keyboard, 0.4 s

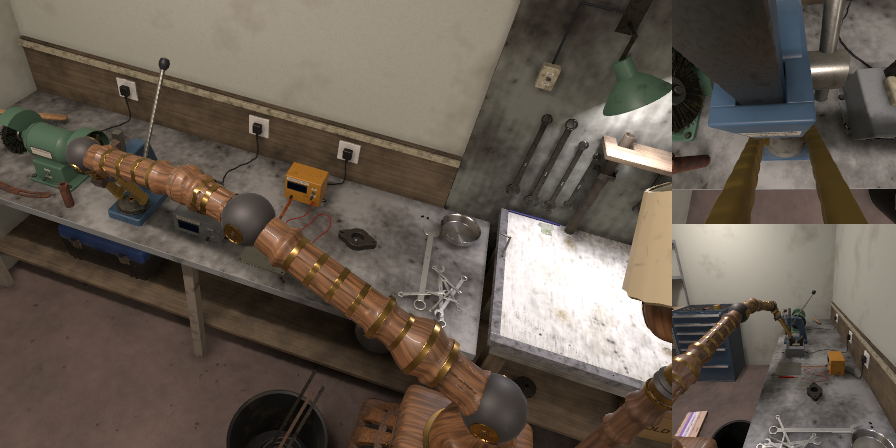R -556 1149 1247, 10 87 48, 98 0 -21, 60. Camera 1227, 8 69 72, 99 -12 0

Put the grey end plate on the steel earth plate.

> f1 x40
